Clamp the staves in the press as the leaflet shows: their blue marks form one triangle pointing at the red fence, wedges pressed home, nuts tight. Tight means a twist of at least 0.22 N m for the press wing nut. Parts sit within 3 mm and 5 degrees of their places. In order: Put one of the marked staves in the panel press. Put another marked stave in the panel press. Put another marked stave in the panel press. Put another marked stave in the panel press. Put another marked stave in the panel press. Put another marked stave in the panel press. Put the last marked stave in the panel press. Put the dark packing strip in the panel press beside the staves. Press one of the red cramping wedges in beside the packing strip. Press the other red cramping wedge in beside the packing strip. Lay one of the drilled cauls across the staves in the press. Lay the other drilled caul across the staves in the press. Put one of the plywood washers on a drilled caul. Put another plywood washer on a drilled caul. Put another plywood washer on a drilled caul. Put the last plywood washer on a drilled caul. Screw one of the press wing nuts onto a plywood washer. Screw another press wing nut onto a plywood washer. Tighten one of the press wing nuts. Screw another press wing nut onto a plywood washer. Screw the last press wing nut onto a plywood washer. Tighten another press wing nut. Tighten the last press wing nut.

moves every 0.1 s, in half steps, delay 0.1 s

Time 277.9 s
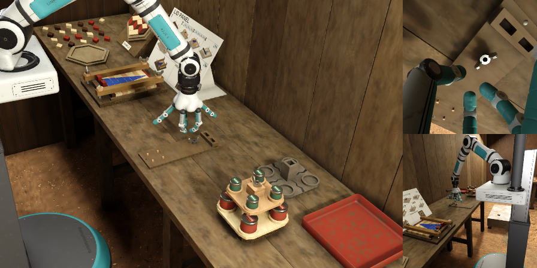C534 R498735610500600500527500404027t500478646i613464630m512518646r488517647l391464632e432595604

hold
R496498501
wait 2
R500498500
R508506500
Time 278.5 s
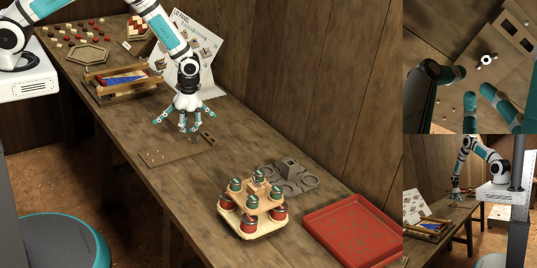C534 R498735610500600500527500404027t500478646i613464630m512518646r488517647l391464632e432595604

R522518500
R530532498
R530540498
R520540498
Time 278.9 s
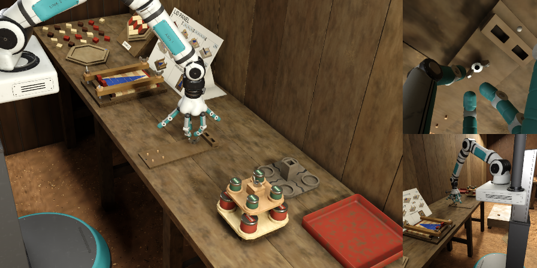C534 R503741610500600500527500404027t500478646i613464630m512518646r488517647l391464632e435600604

R510532498
R502526500
R498526500
R498520500
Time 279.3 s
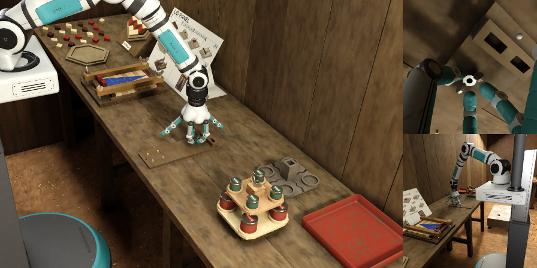C534 R505748610500600500527500404027t500478646i613464630m512518646r488517647l391464632e439607604

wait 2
Rt500501500m500499500r501499500
Rt500504500m498496500r503497500
hold
Rt500504500m498497500r503497500
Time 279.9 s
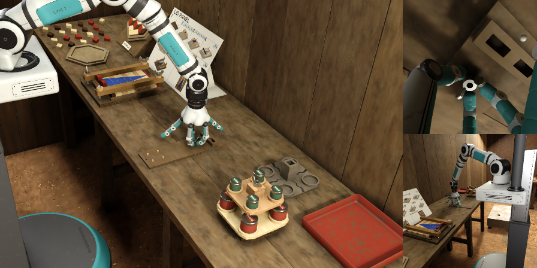C534 R505750610500600500527500404024t500480646i613464630m512516646r488516646l391464632e440609605

Rt500504500m497497500r503497500
Rt500504500m497497500r503497500
Rt500504500m498497500r503496500
Rt500501500m500499500r500499500
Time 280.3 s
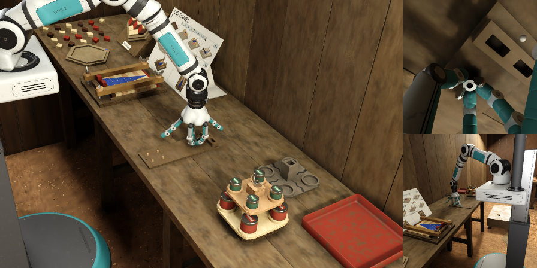C534 R505750610500600500527500404016t500484647i613464630m509513647r491513647l391464632e440609605

Rt500505497i499500501m497496497r503496497l498499498
Rt500510494i496501504m495493495r505493495l501500501
R496498501t500513492i493502506m493491493r507491493l504501503
R489482504i493502506m494492494r506491494l506502505
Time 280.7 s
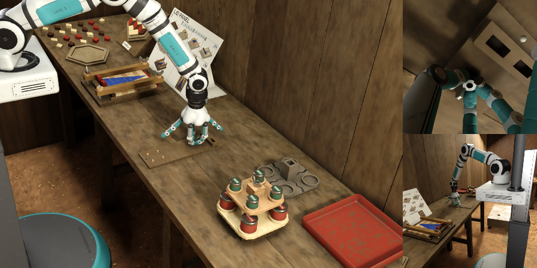C534 R505750610500600500527500404013t500485646i610464632m508512646r492512646l392465634e440609605

R478462512500496500500i494502505m494491494l506502505
R457450529500478500500i494502505m495491495l506502505
R437452545500460500500i495502504l504501503
R427460553500448500500
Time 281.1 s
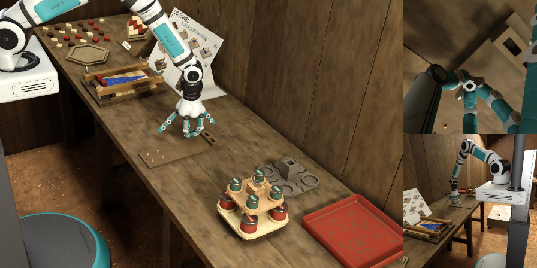C534 R499742615500600500537500407012t500486646i603467638m508511646r492512646l399467639e436602606

R423468556500440500500
R423476554500436500500
R425480551500432500500
R428482549500430502500
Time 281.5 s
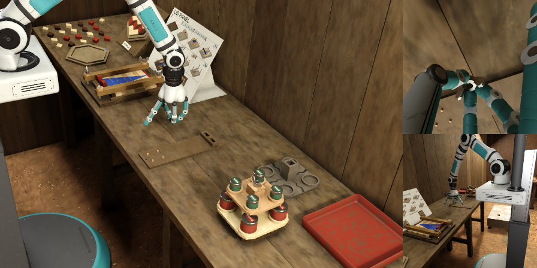C534 R481736628501600500578499438012t500486646i600468640m508511646r492512646l400467640e425588614

R430484548500428502500
R430488548500426502500
R430488548500424500500
R432488548500424500500
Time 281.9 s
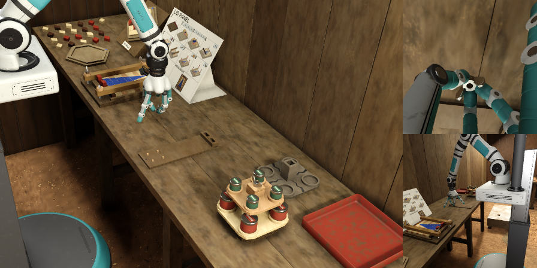C534 R468733638500600500598500481012t500486646i600468640m508511646r492512646l400467640e419584619

R434490546500424502500i499500500r505490494l501501500
R436490545500424502500
R434490546500424500500
R432488546500424500500i496501502l504502503
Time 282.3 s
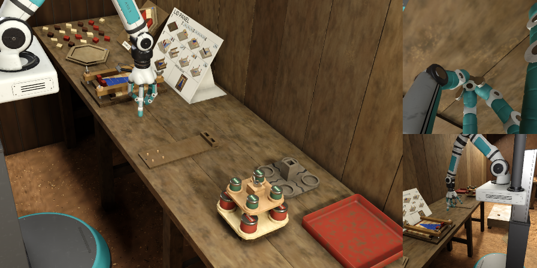C534 R454731648500600499593500538012t500486646i599468640m508511646r492512646l402468640e412579624

R432488546500424502500i494502503l507502504
R432490546500426502500
R432490546502428502500i495502503r505490494l502500501
R430488546502428502500i495501502l502500501
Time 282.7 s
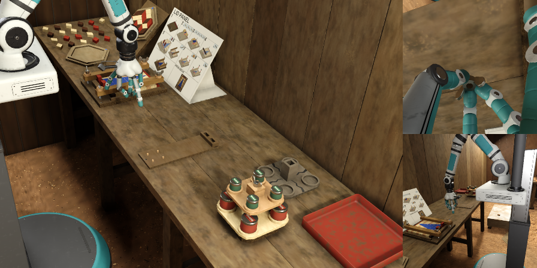C534 R439729659500600499558500581012t500486646i594470643m508511646r492512646l408470644e403576630

R428488549500428500500
R426488551500432500500
R423488554500436502500
R423488552500442502500
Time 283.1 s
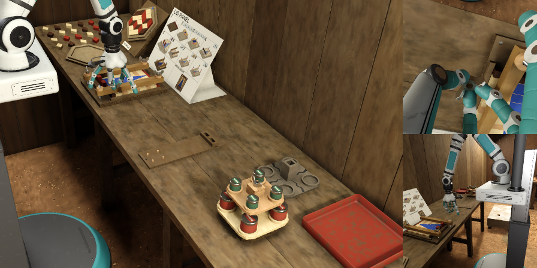C534 R423727670501600499510501600012t500486646i589471645m508511646r492511646l409470645e394573635

R428488549502448502500
R443490540502462502500
R458492527500478500500
R478494512500490500500
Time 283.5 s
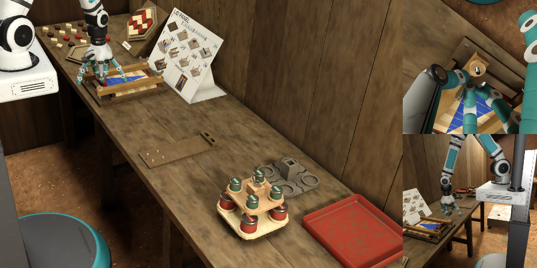C534 R408725680501600499475501597012t500486646i589471645m508511646r492511646l409470645e384572640

hold
hold
hold
hold
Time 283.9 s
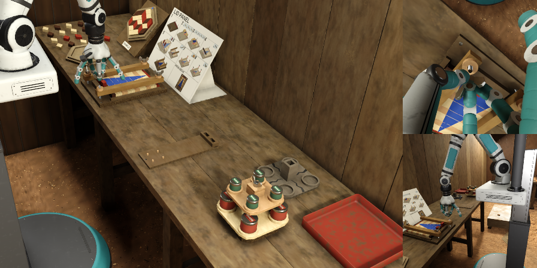C534 R407725681500600500473500596012t500486646i589471645m508511646r492511646l409470645e384572640

hold
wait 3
R500516498
R500534498
R500534498
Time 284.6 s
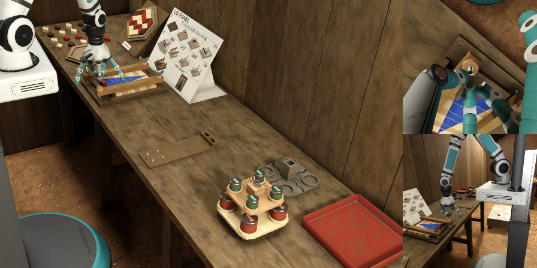C534 R407727681500600500473500596012t500486646i589471645m508511646r492511646l409470645e384572641

R500524498500498498500
R497518496
R497516496500500500500r504490494
R499510496
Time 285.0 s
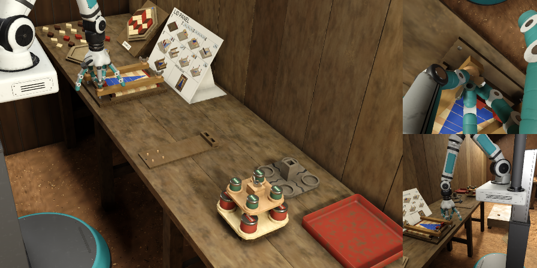C534 R407733681501600499473501596012t500485646i589471645m508511646r492511646l409470645e387577646

hold
hold
R499496496500504500500t500506497m497496498r502495498
R497494494500506500500t500499500m500499500r500499500
R491494496500506500500m501500500r500500499
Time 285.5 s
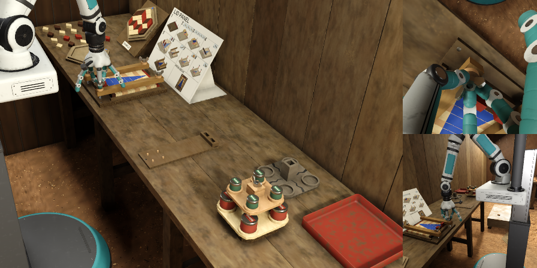C534 R407733681501600499475501597013t500485646i589471645m508512646r491512646l409470645e387577646

R485494497500506500500m501500499r500500499
R480494502500508500500t500499500m501501500
R478494511502508502500i502500499m501502500r500500499l499500499
R476494525502506502500t500495500i503499499m503505500r498503499l497499499
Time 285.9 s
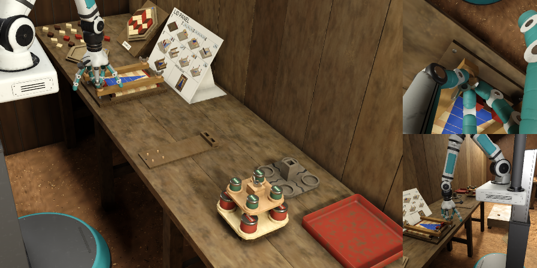C534 R404733682501600499480501598016t500484646i589471645m509512646r490513646l409470645e385576646

R483496536500506500500t500491500i513496493m505508500r495507500l488496493
R497496545500506500500t500489499i516495490m507510501r493510501l485495490
R516496548502508500500t500490499i515495490m506508501l487496491
R539498533502508500500t500494498i511497492
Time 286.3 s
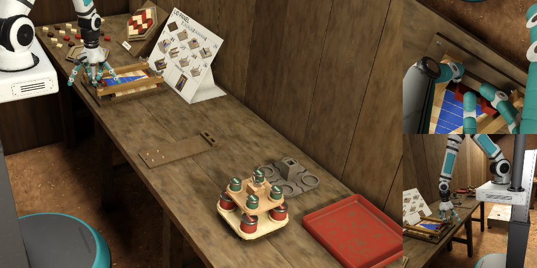C534 R402732688500600499484501599034t500472647i599468639m513519646r486519646l399467639e383577649

R553498512500506500500i508498494r498503500l496499496
R553498477500506500500t500499500m501501500l494499495
R533498449502506500500i503499497l495499496
R493500442502506500500t500499502
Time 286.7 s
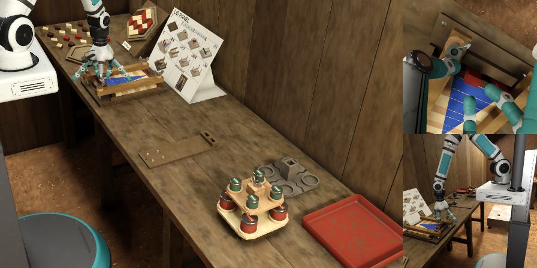C534 R410732692500600500490500599044t500469645i612464630m517524647r483524646l391464632e387579649

R457500456500506500500
R444500495500506500500i503499497
R453500530500506500500t500499501
R487500549500506500500
